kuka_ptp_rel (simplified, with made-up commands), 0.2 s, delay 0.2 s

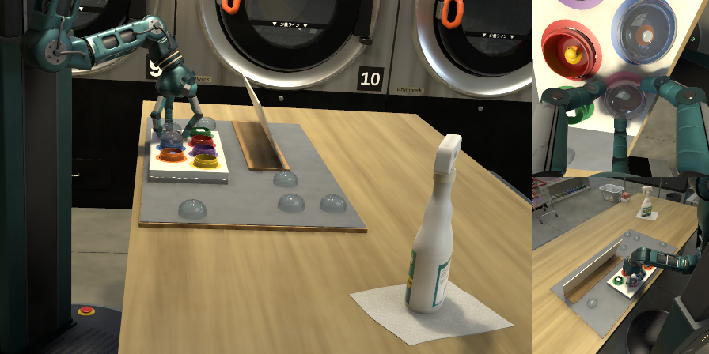R joints -68 -24 128 -30 -78 -130, 204 164 61, -1 -1 -100, -95 -31 1, 53, tips 0 -29 152, 33 19 153, -32 18 152. Torso joints 736. Base. Camera 1205 -1396 560, -41 86 -31, 89 45 8

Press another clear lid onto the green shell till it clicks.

GRIP(69.7)
SET_thumb({thumb_x 0.0, thumb_y -7.0, thumb_z 0.1})
SET_index({index_x 2.3, index_y 1.2, index_z 0.0})
SET_middle({middle_x -2.0, middle_y 1.3, middle_z 0.0})
